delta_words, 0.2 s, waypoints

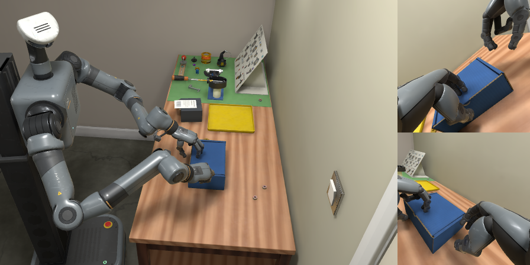R 27 977 998, -1 90 43, 94 -14 31, 34, tips 17 21 124, 26 72 124, 6 72 125, -13 40 67. L -6 1005 1164, 19 98 -1, -98 19 10, 41, tips 17 -18 124, 26 -75 125, 6 -76 125, -13 -40 67. Base. Camera 1893, 2 61 80, 100 -3 0

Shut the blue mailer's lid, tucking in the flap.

R right 8 up 2 away 1 tipnear 4 ccw 8 tipright 1 open 24t500487500i501513500m500513500r500499501 L right 1 up 24 near 1 tipleft 1 close 8t500494499i500504500m500504500r500500500
